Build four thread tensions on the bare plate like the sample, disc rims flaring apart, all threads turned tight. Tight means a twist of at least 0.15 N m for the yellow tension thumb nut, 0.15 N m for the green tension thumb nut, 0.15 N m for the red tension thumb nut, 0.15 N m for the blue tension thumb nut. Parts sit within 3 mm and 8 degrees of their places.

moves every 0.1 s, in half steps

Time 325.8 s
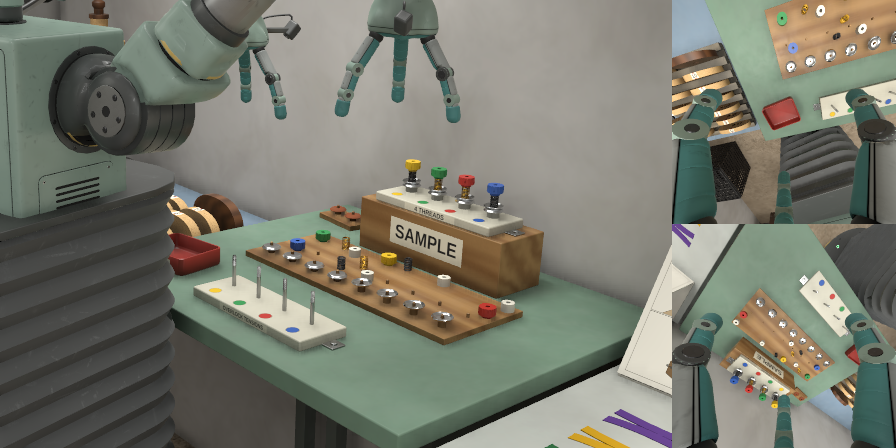C517 R523561579500600500417500556142t500418647i571541647m429541647e503490512 L465575645500600500583500445142t500582647i571459647m429459647e398521667

R496498499 L496498499
B500503494
B501510480
B501519462
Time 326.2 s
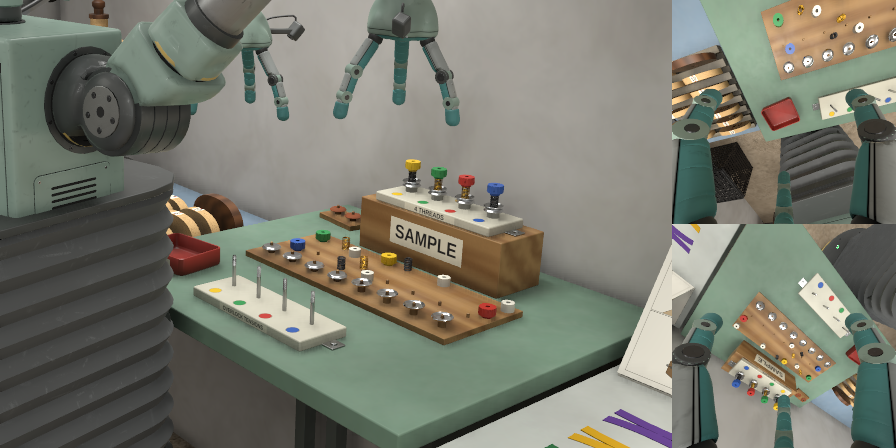C517 R522561575499600500419499559142t500418647i571541647m429541647e501490510 L467575644500600500581500441142t500582647i571459647m429459647e399522668

B502526448
B503530441
R494494501 B503530442
L500498500 B502526449
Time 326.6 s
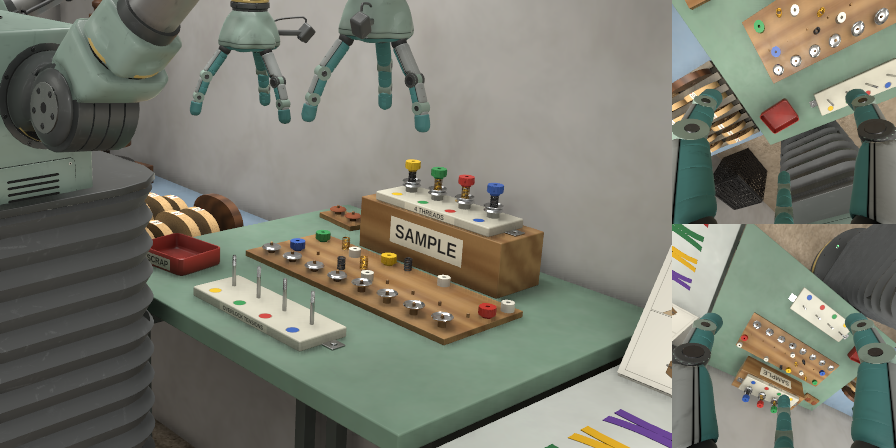C517 R513560563500600500430500572142t500418647i571541647m429541647e483490501 L470575639500600500570500429142t500582647i571459647m429459647e408522674

B501518463
B501508482
hold
hold
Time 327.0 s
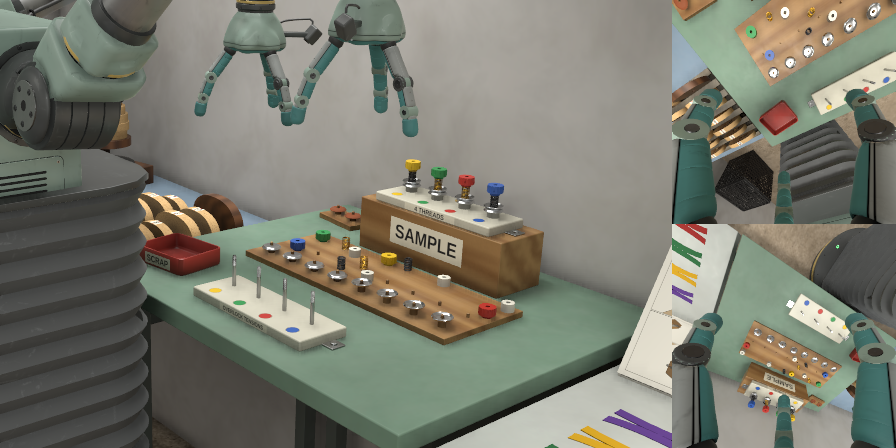C517 R511561559500600500434500575142t500418647i571541647m429541647e475490498 L471575637500600500566500425142t500582647i571459647m429459647e413521675

hold
hold
hold
hold
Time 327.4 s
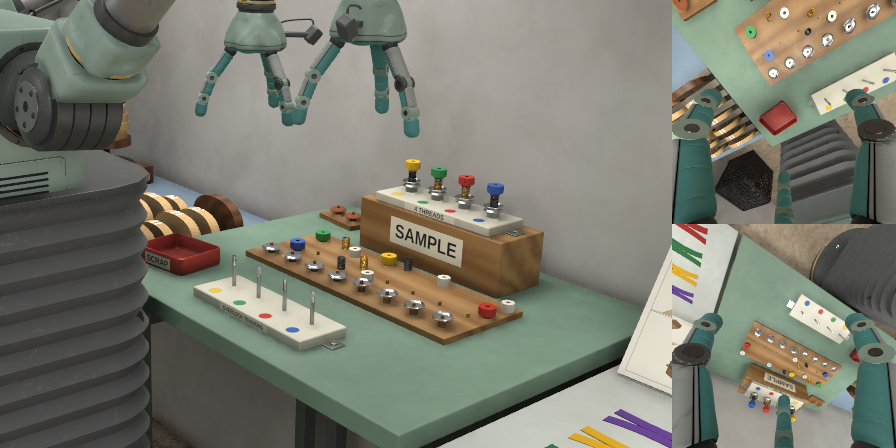C517 R511561558500600500434500575142t500418647i571541647m429541647e475490498 L472575637500600500566500425142t500582647i571459647m429459647e413521675

hold
hold
L461498523
L423498551
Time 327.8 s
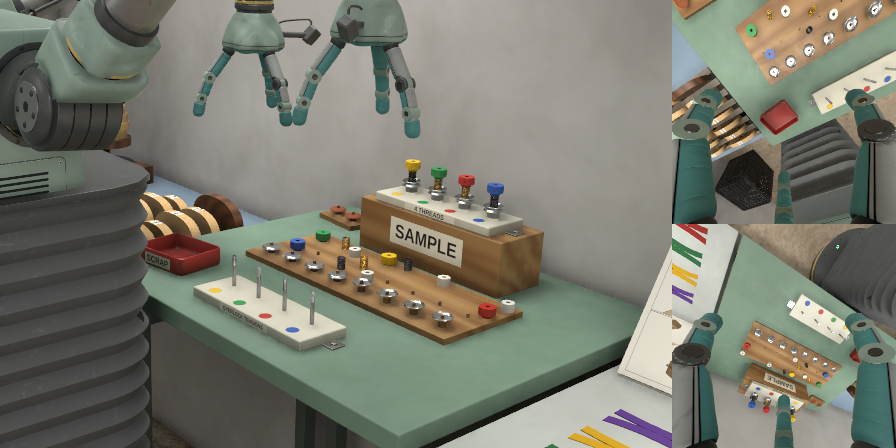C517 R511561558500600500434500575142t500418647i571541647m429541647e475490498 L471575637500600500566500425142t500582647i571459647m429459647e412521676

L393496574
L382496580
L382496580
L382498578
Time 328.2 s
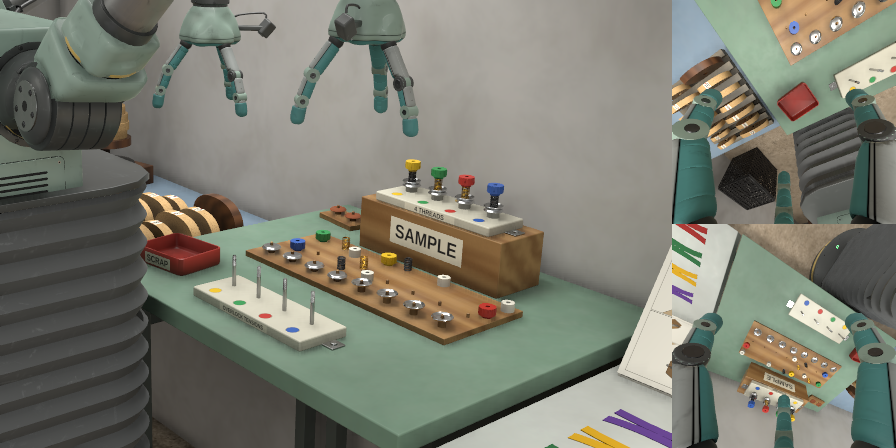C517 R511561559500600500434500575142t500418647i571541647m429541647e475490498 L451575651501600500566500425142t500582647i571459647m429459647e395522689

L384498576
L384498576
L382498578
L382498580
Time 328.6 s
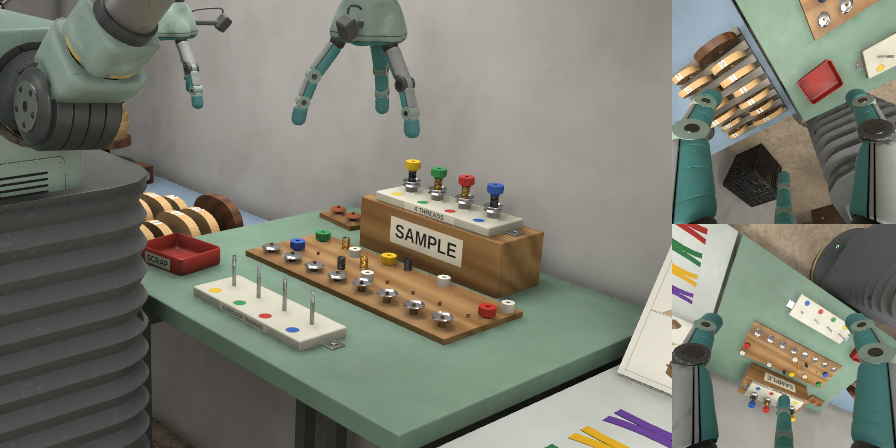C517 R511561558500600500434500575142t500418647i571541647m429541647e475490498 L432575664500600500566500425142t500582647i571459647m429459647e374523698

R496496501 L382498580
L389498573
L419500552
hold
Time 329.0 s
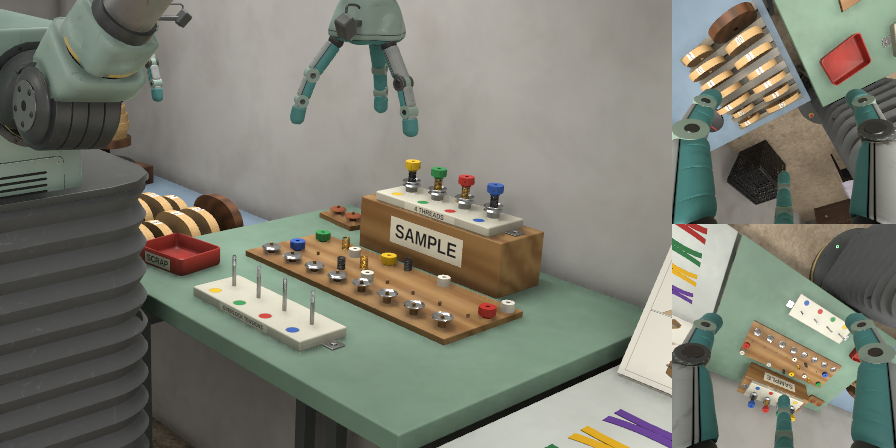C517 R511560559500600500434500575142t500418647i571541647m429541647e475490498 L416575675501600500566499425142t500582647i571459647m429459647e353525702

L484498509
hold
hold
hold
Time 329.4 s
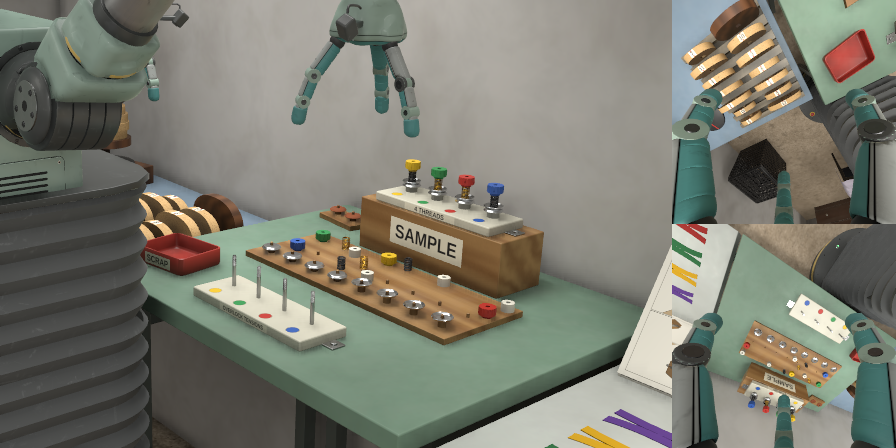C517 R511561558500600500434500575142t500418647i571541647m429541647e476490498 L415575676500600500566500425142t500582647i571459647m429459647e351526702

hold
L496498497
L494496497
hold
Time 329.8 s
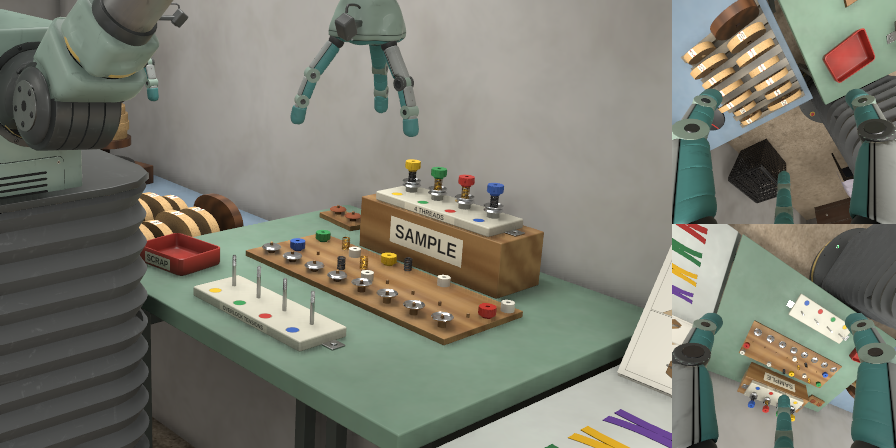C517 R511561559500600500434500575142t500418647i571541647m429541647e475490498 L415575675500600500566500425142t500582647i571459647m429459647e351526702

hold
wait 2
R499498496
R500498490
R504498480502502498500
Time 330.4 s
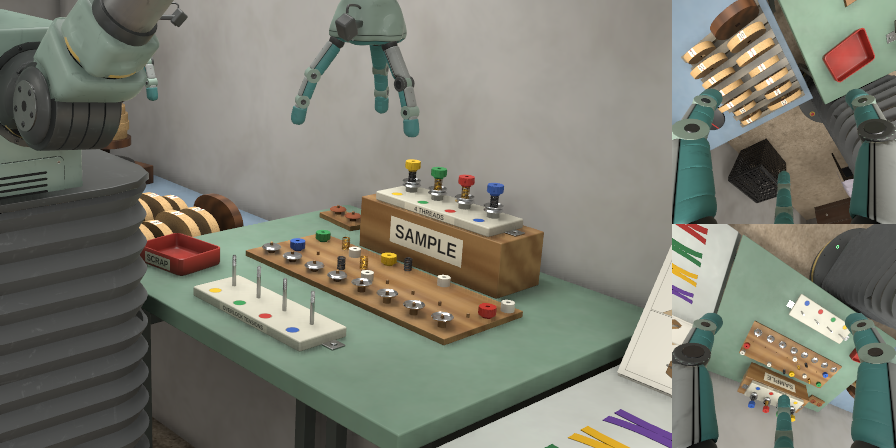C517 R511561558500600500434500575142t500418647i571541647m429541647e475491498 L415575675500600500566500425142t500582647i571459647m429459647e350526702

R505498470504504499500
R510498459506506499500
R511500449506508499500
R513504439506508499500
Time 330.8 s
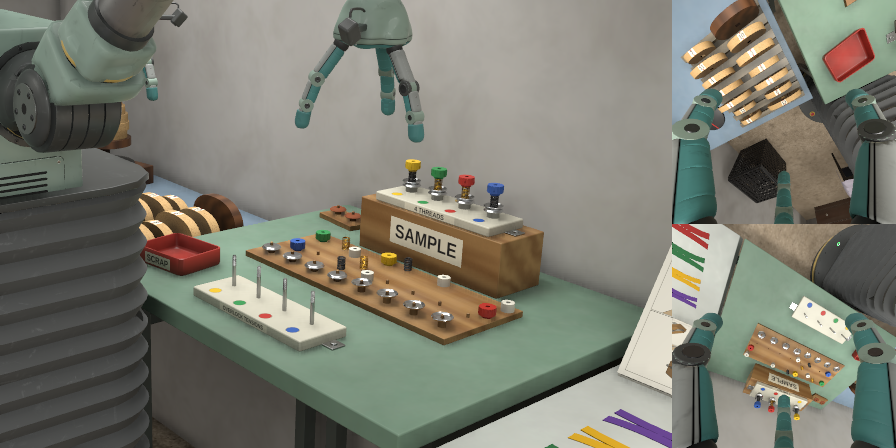C517 R513561553500600503436498577142t500418647i571541647m429541647e474493492 L414575675500600500566500425142t500582647i571459647m429459647e350526702

R514510433508508499500
R513516429510508502500e492548433
R511524427512508502500e495560430
R509534427511506504500e497570428
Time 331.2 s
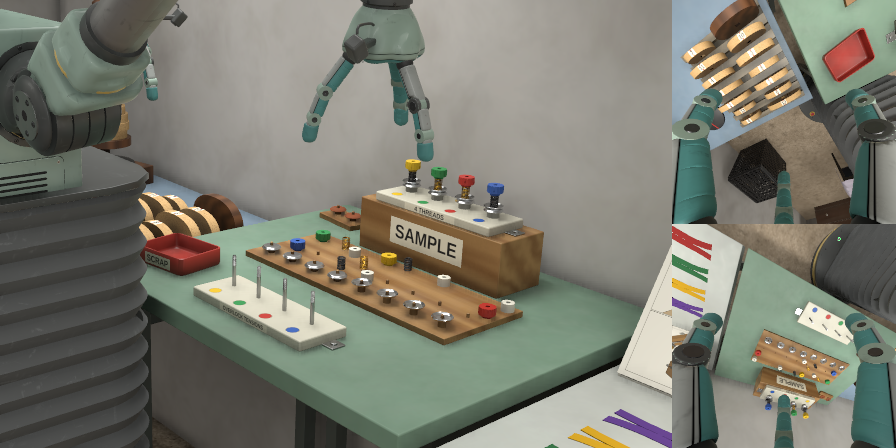C517 R515563542500600509440493580142t500418647i571541647m429541647e472500481 L414575675500600500566500425142t500582647i571459647m429459647e350526702

R507544430513504505500e499578431
R504552436513502506500e500586433
R502562447515498509500e507594440
R499570459515496509500e514604448
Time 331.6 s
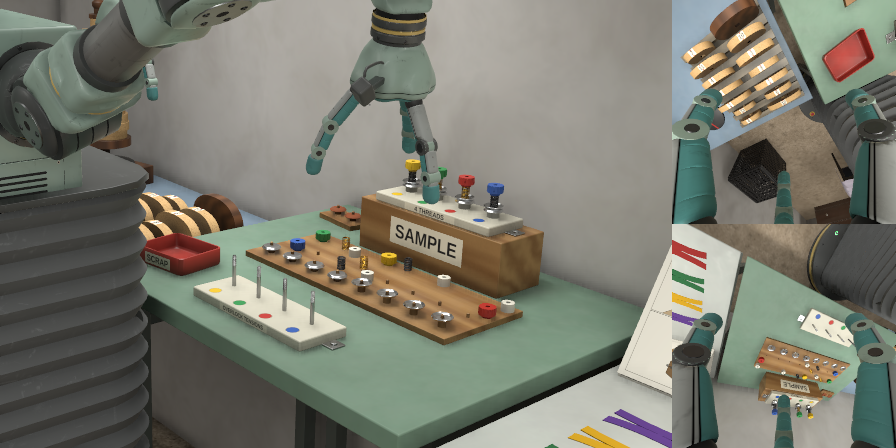C517 R517572531496598517441484579142t500418647i571541647m429541647e471514469 L415575675500600500566500425142t500582647i571459647m429459647e350526702

R498578475514492511500e522608459
R496582491514486511500e530612471
R494582509513482508500e537612485
R493580527511476508500e545614496
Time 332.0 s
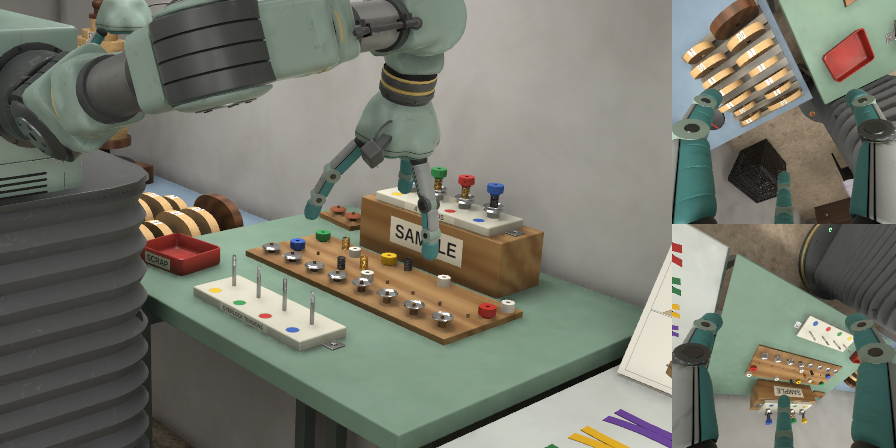C517 R517583528490596524439475575142t500418647i571541647m429541647e475532462 L415575675500600500566500425142t500582647i571459647m429459647e350526702

R494578544511472506500e553606512
R493572558509468506500e560602525
R493564570508466503500e568590541
R493554580504462499500e569580553
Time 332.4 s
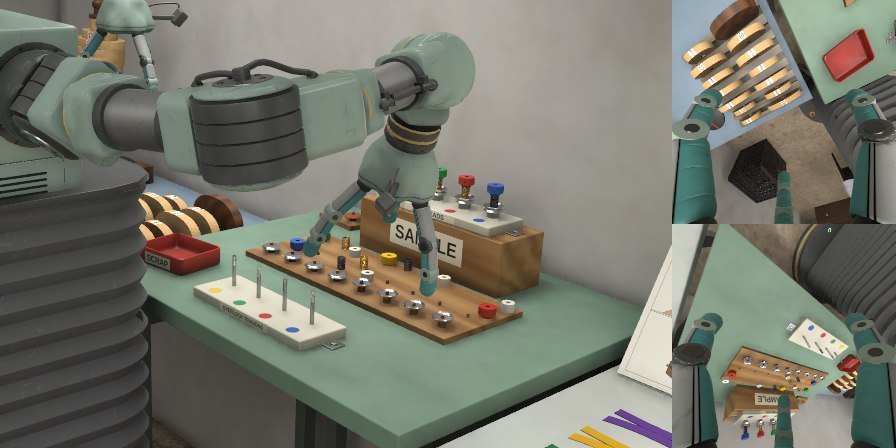C517 R516596535482594528429468563142t500418647i571541647m429541647e483549465 L415575675500600500566500425142t500582647i571459647m429459647e350526702

R492542586501460496500e572568564
R494532588499458494500e570552572 Le502498498
R494522588498458491500e569538576
R496512589496458487500e568522582
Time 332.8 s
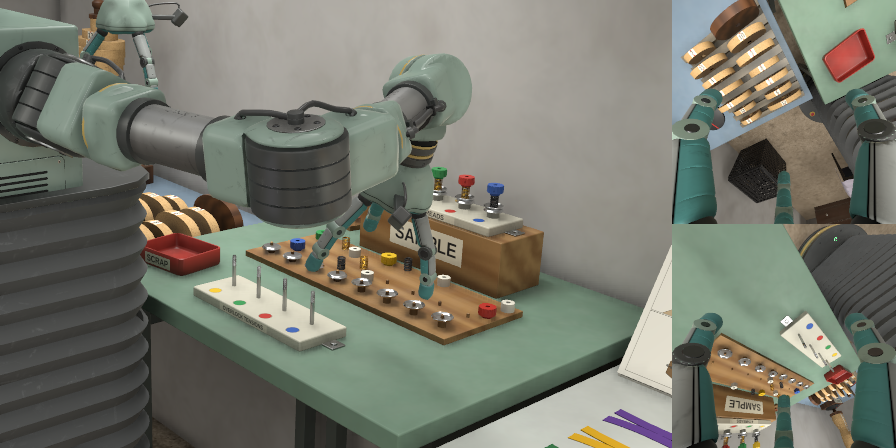C517 R515604550477594524416469543142t500418647i571541647m429541647e494558475 L415575675500600500566500425142t500582647i571459647m429459647e350525702

R498502587493456484500e567506588
R500494579491460482500e558492584 Le502500500
R499490569489464482500e551484578
R501486563489466480500e543476575 Le504508503
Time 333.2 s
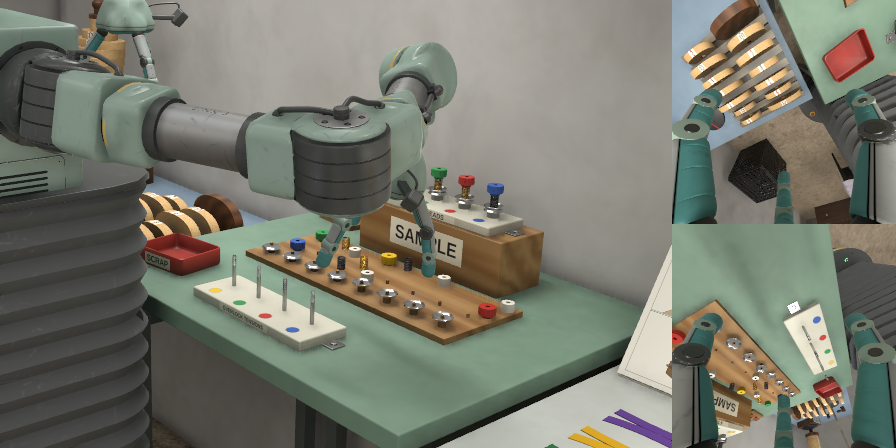C517 R515605563481597514405478523142t500418647i571541647m429541647e504558489 L415575675500600500566500425142t500582647i571459647m429459647e350525702

R502480555489470480500e536472570
R503478547489472480500e530466567
R503478539489476482500e524468555
R504478533491480482500e519468550 L498496500
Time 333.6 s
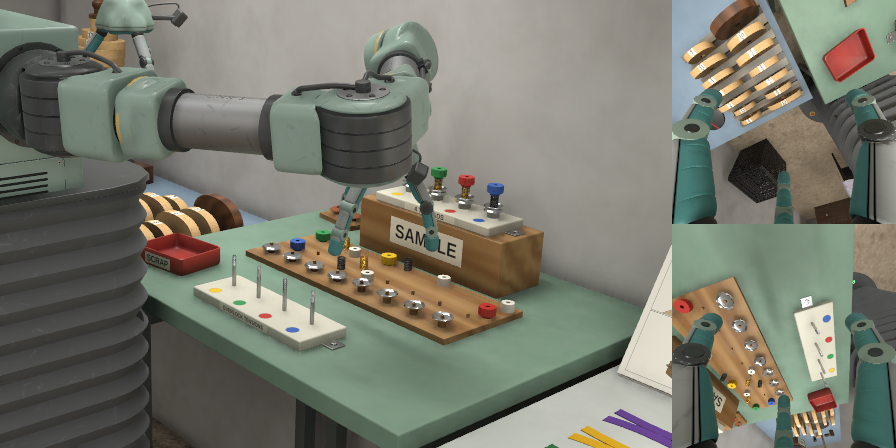C517 R516602571491599506401490508142t500418647i571541647m429541647e509553499 L415575675500600500566500425142t500582647i571459647m429459647e350526702

R505480525491484484500e516472546
R502482521492486486500e512472537
R501484514494490491500
R500488510495494493500
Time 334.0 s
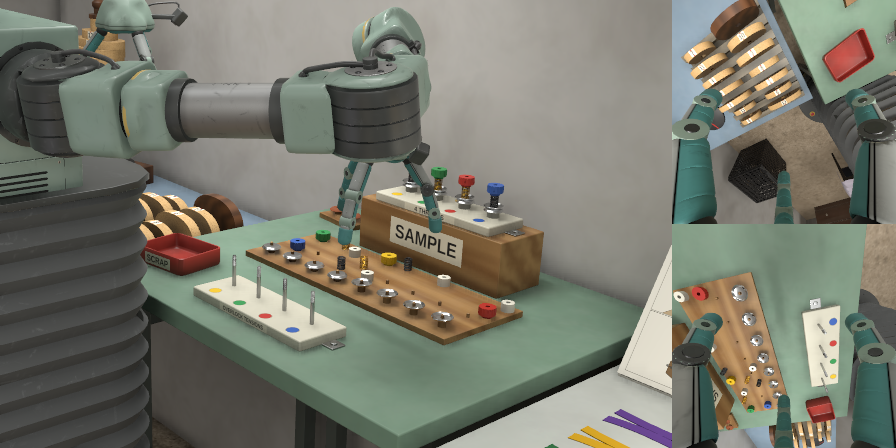C517 R517600575498600501400498500142t500418647i571541647m429541647e511549505 L415575675500600500566500425142t500582647i571459647m429459647e350526702

hold
R500494502498498498500
hold
hold
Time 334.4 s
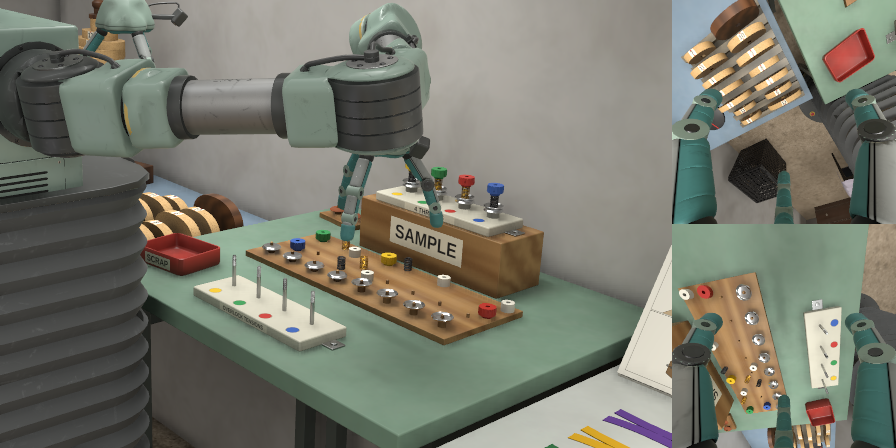C517 R518599576500600500400500498142t500418647i571541647m429541647e511548506 L415575675500600500566500425142t500582647i571459647m429459647e350526702

hold
hold
R498498500
R496498499
R496496499
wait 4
R517502505500498500500t500508500i493496500m507496500
R539506509500494500500t500512500i490494500m510494500
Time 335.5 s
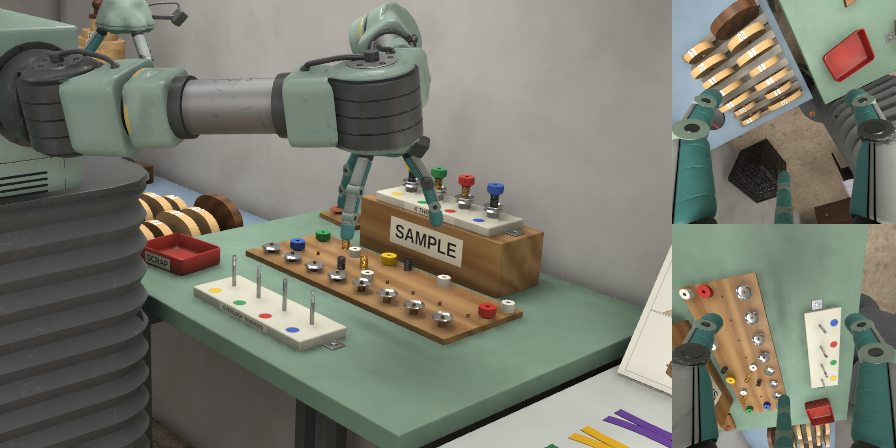C517 R517599576500600500400500498142t500419647i570541647m430541647e511547507 L415575675500600500566500425142t500582647i571459647m429459647e350526702

R556510514500492500500t500511500i490495500m510495500
R562512518502492500500t500508499i491495499m509495499
R562512518502492498500t500506500i491495500m509495500
R562514518502492498500t500505500i491494500m509494500
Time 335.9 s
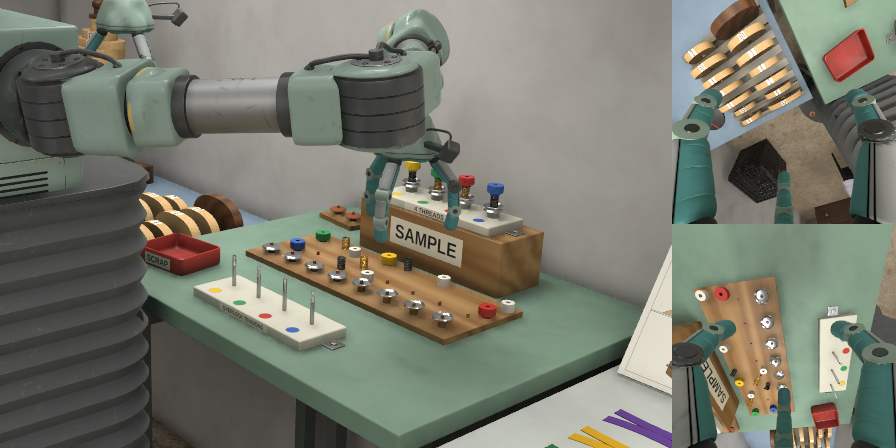C517 R528601579499600500400499494114t500434647i556532647m444532647e512548510 L415575675500600500566500425142t500582647i571459647m429459647e350526702

R562514518500492498500t500506500i490494500m510494500
R562514518500492498500t500507500i490494500m510494500
R562516518500492498500t500508500i490494500m510494500
R562516518500492498500t500508500i490494500m510494500
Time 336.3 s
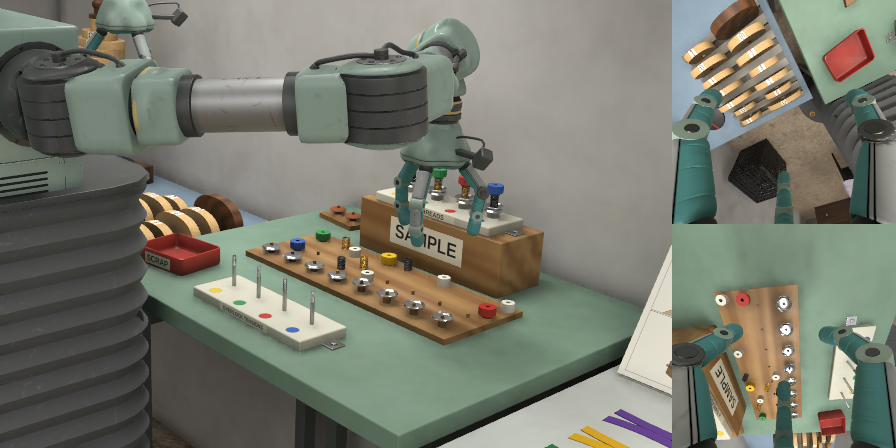C517 R538604582500600500401500489090t500442647i544525647m456525647e514548516 L415575675500600500566500425142t500582647i571459647m429459647e350526702

R560518515500492498500t500508500i490494500m510494500
R560520515500492500500t500508500i489494500m511494500
R558522515500492500500t500508500i489494500m511494500
R558522517500492498500t500511500i489494500m511494500
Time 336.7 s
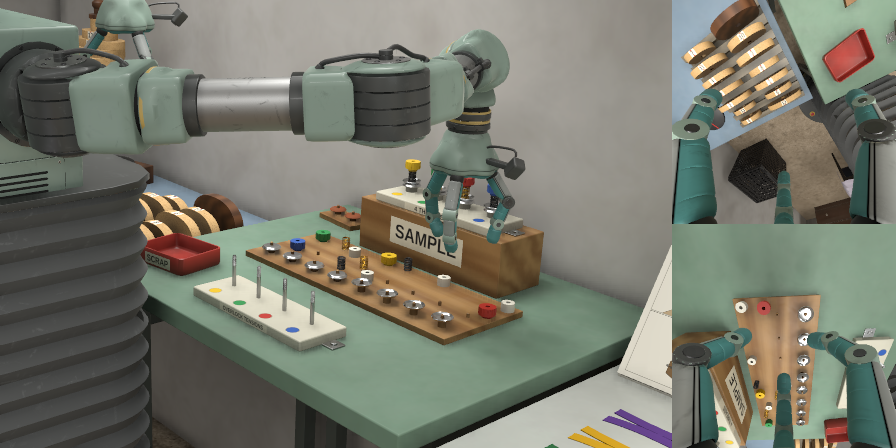C517 R549607585499600500401499484064t500452647i531518647m469518647e515550522 L415575675500600500566500425142t500582647i571459647m429459647e350526702

R558524517500490498500t500512500i489494500m511494500
R556526516500490498500t500512500i495497500m505497500
R554530516500492498500t500512500i495497500m505497500
R552534516500492498500t500513500
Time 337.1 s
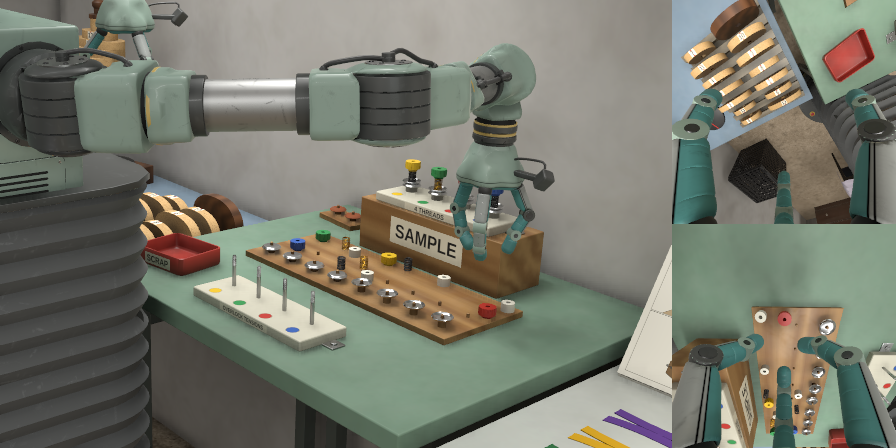C517 R558612588500600500402500479041t500467647i522513647m478513647e516552531 L415575675500600500566500425142t500582647i571459647m429459647e350526702

R550540513500492498500t500503499i495497498m505497498
R545544510500492500500t500509497i486492494m514492494
R535550509500492500500t500503499i497498499m503498499
R525552507500492498500t500509498i493496497m507496497
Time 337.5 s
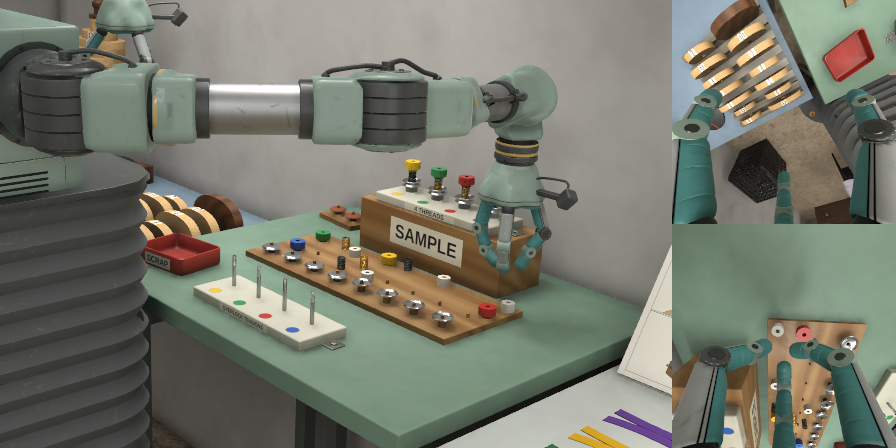C517 R566620590499600500403499475019t500477645i513508644m487508644e516556540 L415575675500600500566500425142t500582647i571459647m429459647e350526702

R513546505500494498500t500499502i507504503m493504503
R506534501t500499502
hold
hold
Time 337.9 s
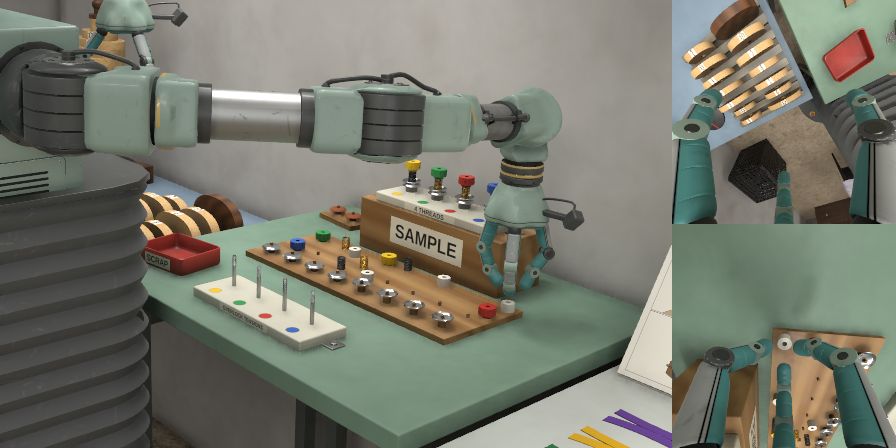C517 R569626591500600500404500472028t500477647i519511646m481511646e516560544 L415575675500600500566500425142t500582647i571459647m429459647e350526702

R496500499
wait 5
R496496497
hold
hold
R494514497
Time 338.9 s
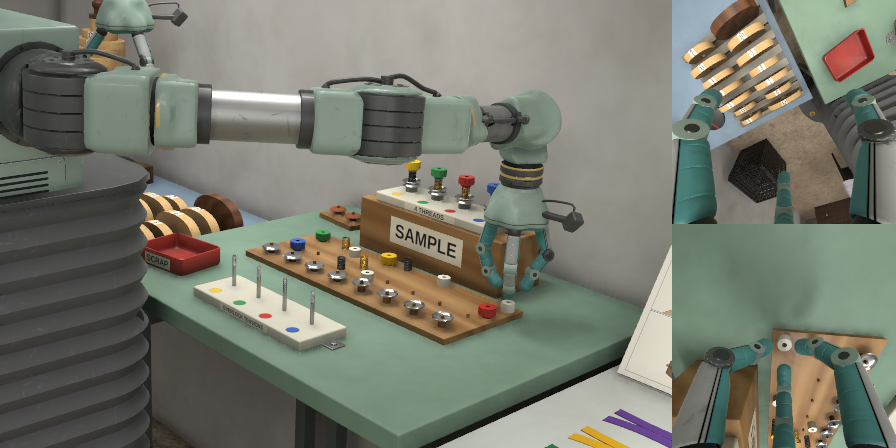C517 R568627591500600500404500472030t500477647i520511647m480511647e516560543 L415575675500600500566500425142t500582647i571459647m429459647e350526702

R494530497
R494538497
R496530499
R496518499
